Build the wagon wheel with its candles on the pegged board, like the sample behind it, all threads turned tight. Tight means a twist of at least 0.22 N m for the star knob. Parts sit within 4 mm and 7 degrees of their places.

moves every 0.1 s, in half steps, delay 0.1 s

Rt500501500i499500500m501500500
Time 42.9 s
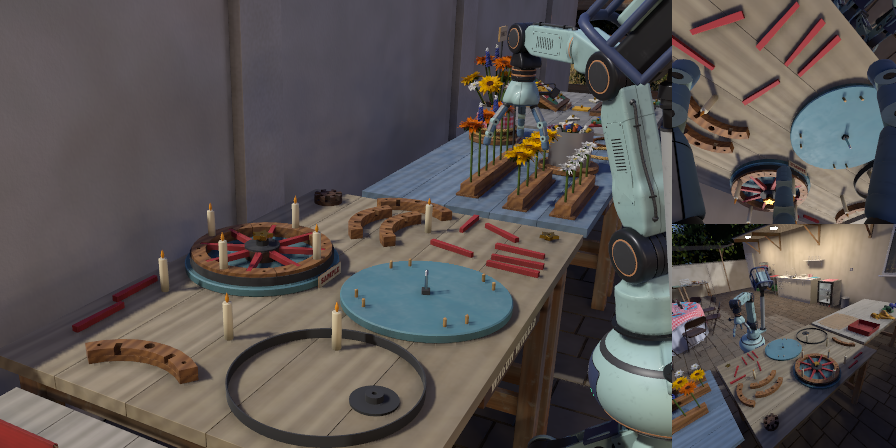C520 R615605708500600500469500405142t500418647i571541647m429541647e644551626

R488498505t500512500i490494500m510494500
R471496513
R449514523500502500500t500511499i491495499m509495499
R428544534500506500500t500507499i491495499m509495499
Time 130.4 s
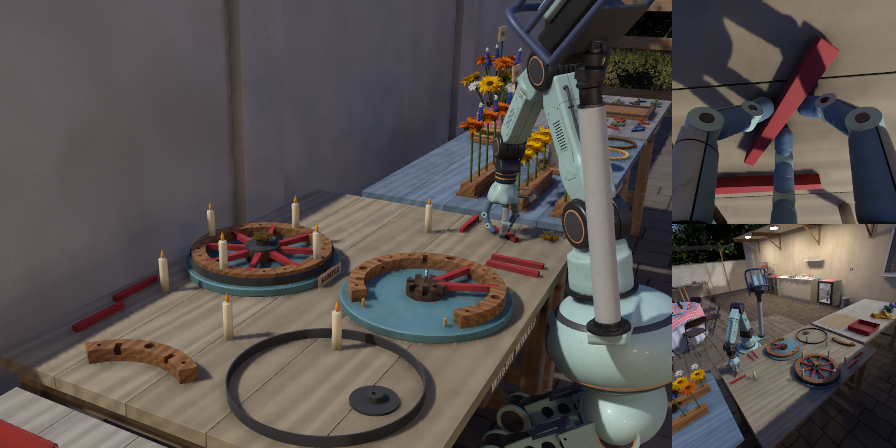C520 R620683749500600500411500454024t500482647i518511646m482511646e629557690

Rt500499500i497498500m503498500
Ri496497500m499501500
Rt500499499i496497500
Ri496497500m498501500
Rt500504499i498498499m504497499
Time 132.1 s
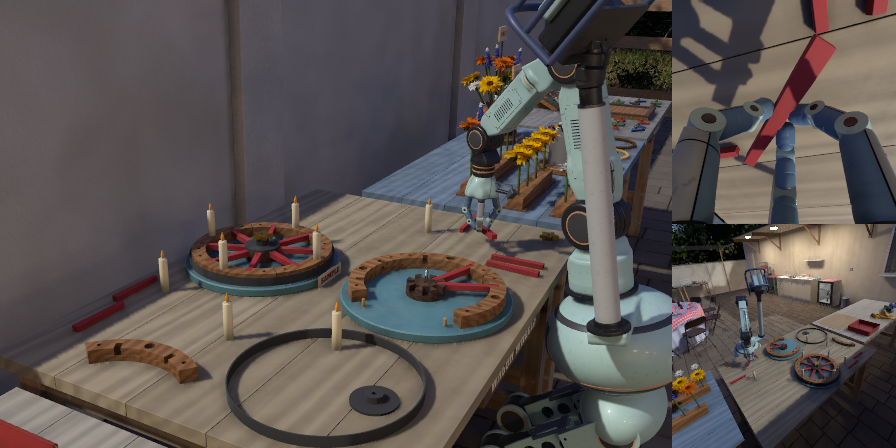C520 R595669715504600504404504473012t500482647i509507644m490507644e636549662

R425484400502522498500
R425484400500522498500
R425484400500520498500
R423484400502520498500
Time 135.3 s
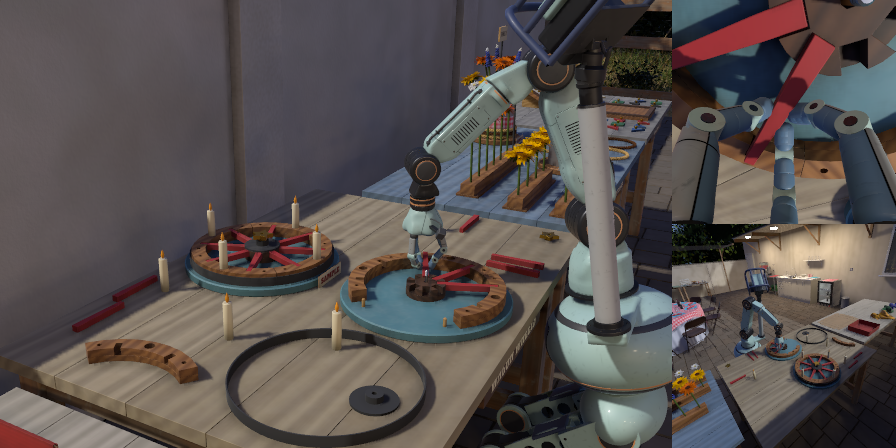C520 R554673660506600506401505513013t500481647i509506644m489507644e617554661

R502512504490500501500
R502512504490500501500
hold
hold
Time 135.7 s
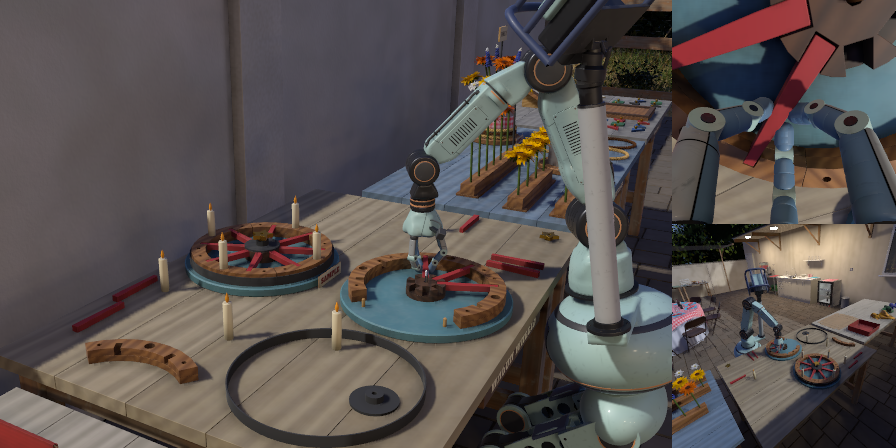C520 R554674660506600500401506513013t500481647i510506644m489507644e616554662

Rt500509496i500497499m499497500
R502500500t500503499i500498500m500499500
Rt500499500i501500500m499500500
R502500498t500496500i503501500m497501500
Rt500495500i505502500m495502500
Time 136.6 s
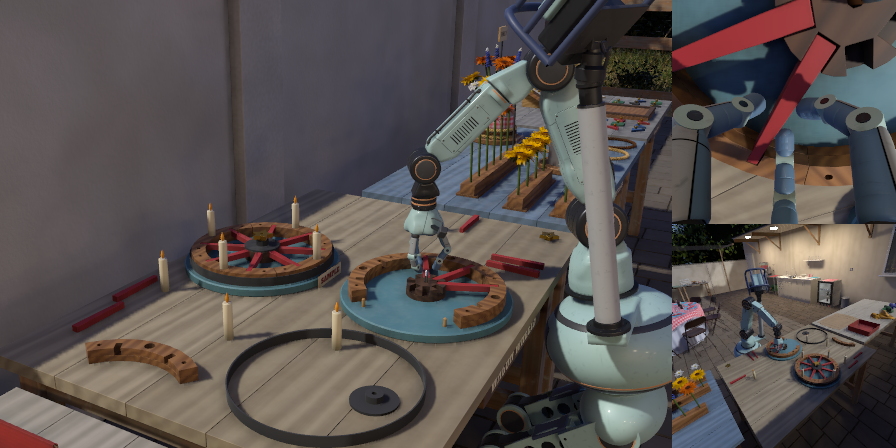C520 R555671661506600500401505513038t500472647i522513645m477513646e621553662

R535470588500506502500m500500501
R543486604500508500500
R546496611502510500500
R548498613502512500500
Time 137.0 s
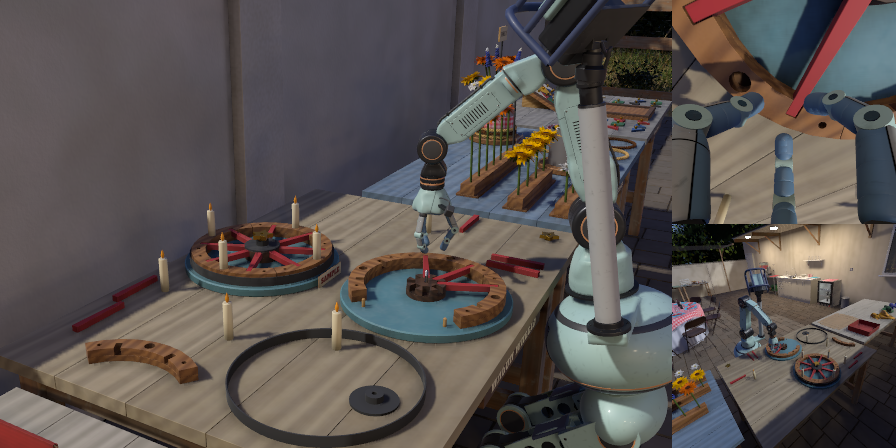C520 R563665680504600499402504518040t500472647i524514646m475514647e628550664

R548500613502510500500
R546500613502510500500
R546500613504512500500
R546500615504514502500
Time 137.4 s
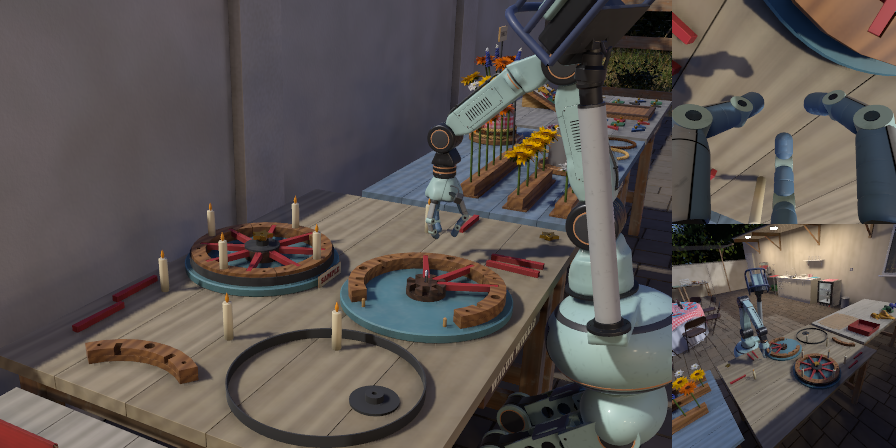C520 R573665704503600499404503526040t500472647i524514646m476514647e629551667

R546500613502512502500
R546502613502512500500
R546502615502512500500
R548500615502512500500
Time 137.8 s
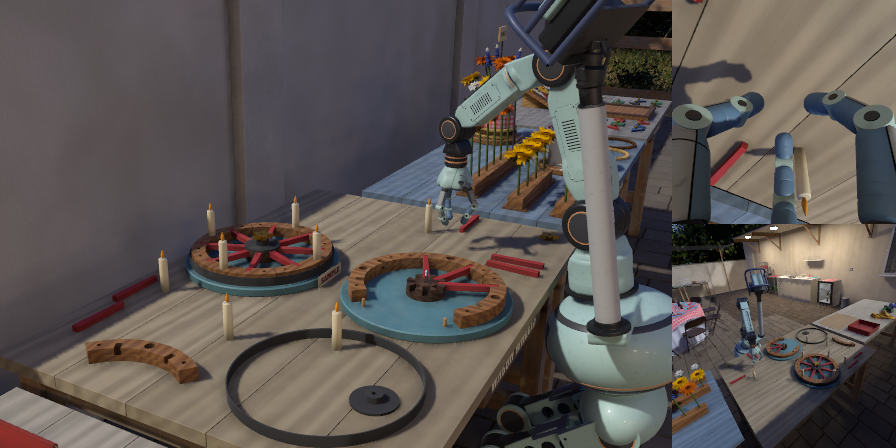C520 R583665729501600499406502535040t500472647i524514646m476514647e626553675

R548500613502512500500
R546502615502510500500
R544506612502508500500
R544520608502508500500
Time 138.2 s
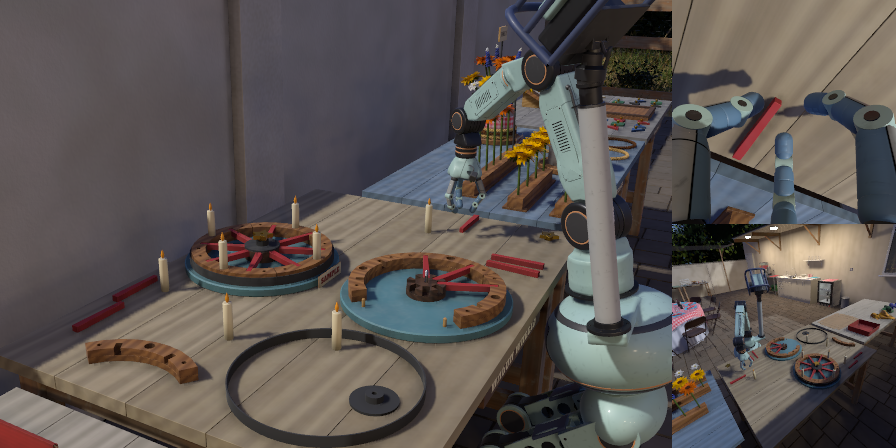C520 R593665753500600499409501542040t500472647i524514646m476514647e624558688

R541532596502508500500
R527548565
R512554531502502500500
R504536508
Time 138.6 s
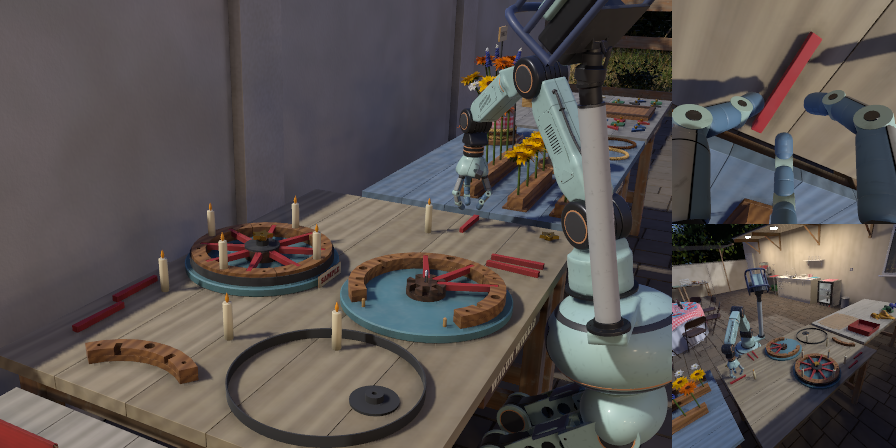C520 R600671770500600499411501546040t500472647i524514646m476514647e623564699

hold
R500502500502500500500
R498500500
hold
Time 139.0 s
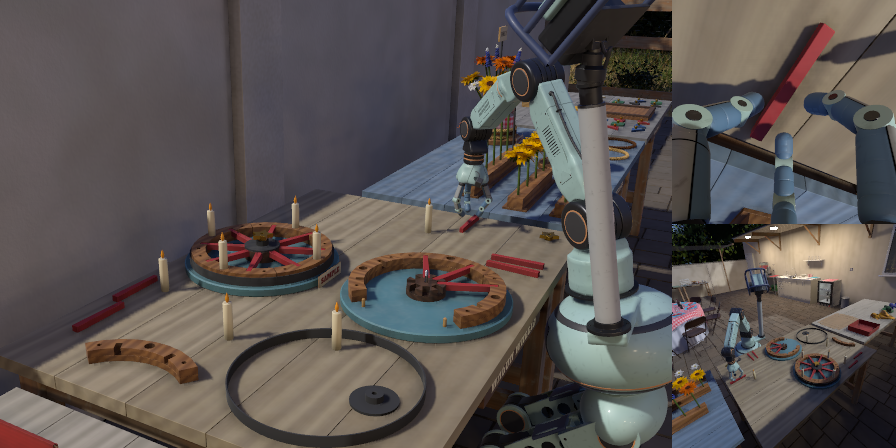C520 R600676771500600500411500547040t500472647i524514646m476514647e623566701

hold
hold
R496514494500502500500
R495528488
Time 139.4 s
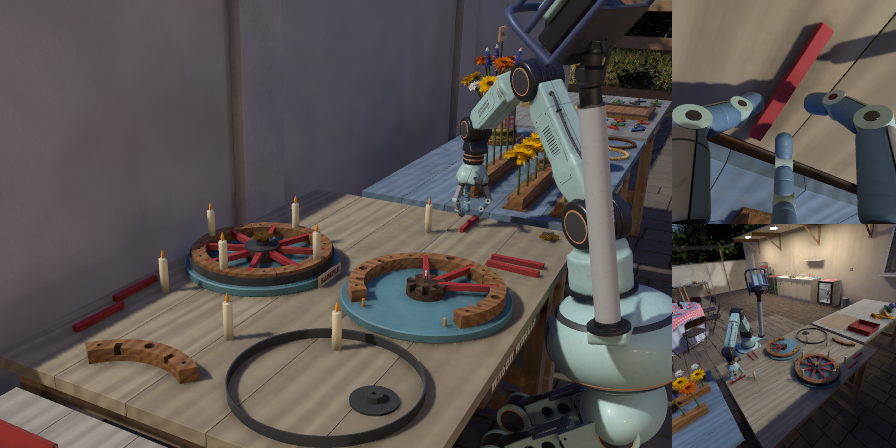C520 R600676771500600500412500547040t500472647i524514646m476514647e623566701

R495534490500502500500
R498534496
R500520498
R500506500
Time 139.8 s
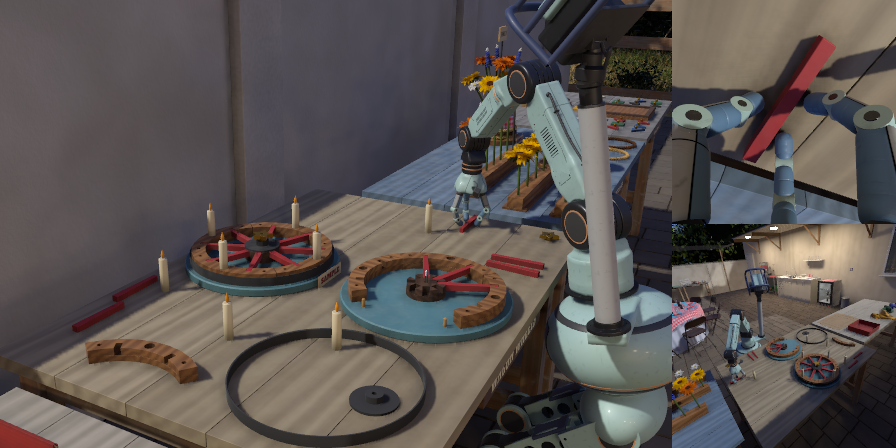C520 R599683769500600500412500548040t500472647i524514646m476514647e621568703

hold
hold
Rt500506500i497498501m505497500
hold
Rt500506500i496498500m505497500
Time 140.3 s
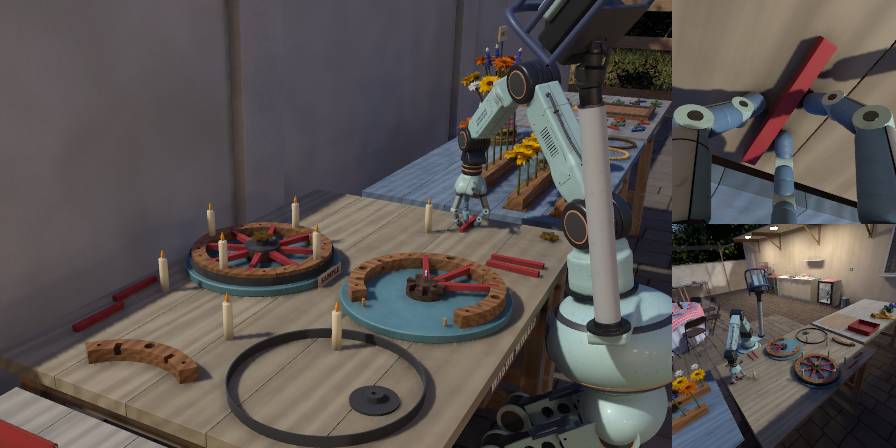C520 R599683769500600500412500548034t500476647i523513647m479512647e621568703

Rt500506500i495497500m505497500
Rt500506500i495497500m505497500
Rt500506500i495497500m505497500
Rt500506500i495497500m505497500
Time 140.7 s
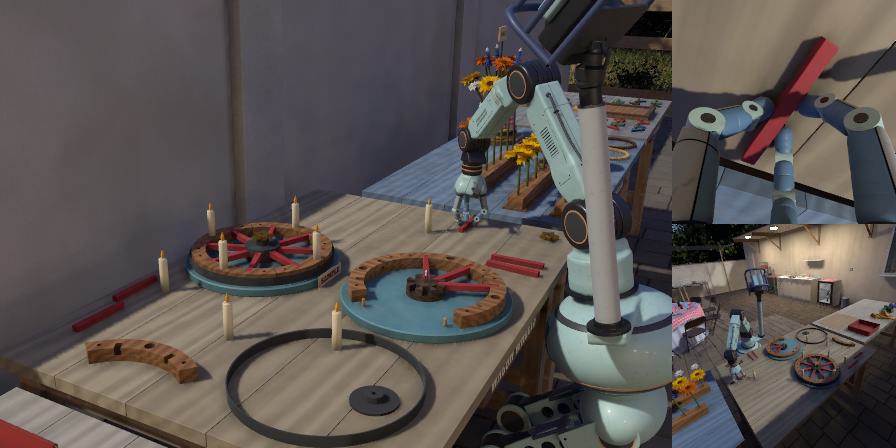C520 R599683769500600500412500548022t500482647i518511647m483510647e621568703

Rt500500499i495497499m500500499
Ri495496499
R500502500i495496499
Rt500502499i499499499m501499499
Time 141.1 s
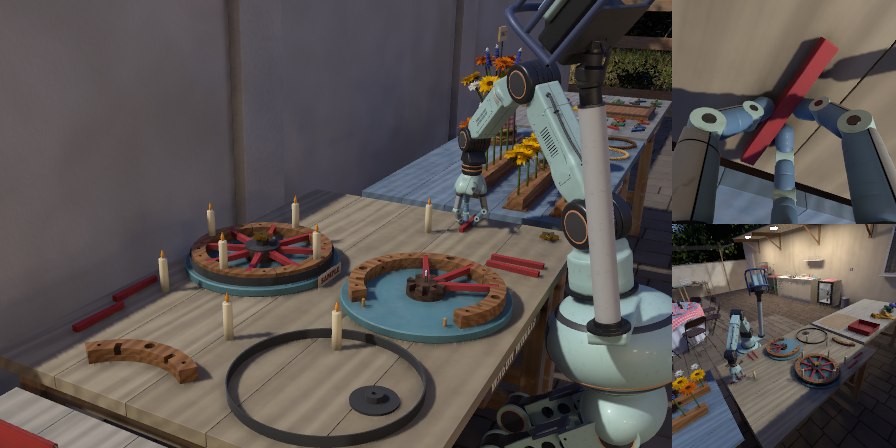C520 R599683769500600500412500548020t500481647i513508647m484510646e621568703

Rt500507498i497497498m506496498
Rt500510497i494495496m509494496
Rt500511496i491493495m510493495
R500486496m507493496
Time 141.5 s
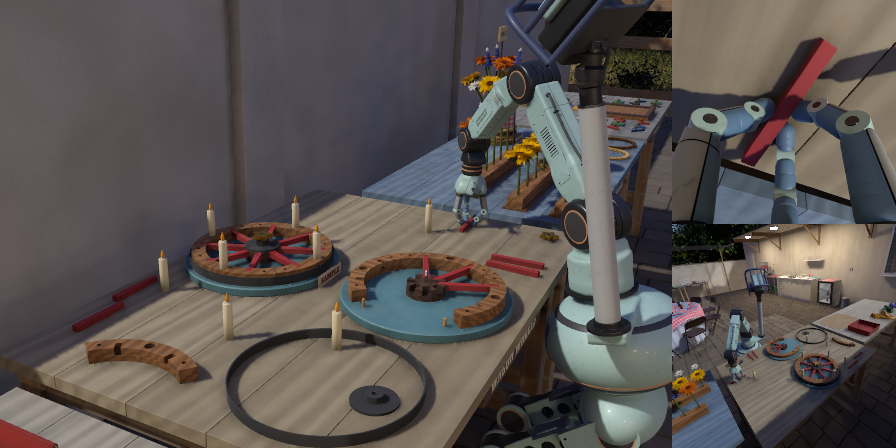C520 R599683769500600500412500548013t500483647i510508646m489509645e621568703

R499462490500498500500t500510495m504493497
R494450466500494500500i498493498m501494499
R486454429500488500500i499492498m500494499
R479466403500482498500
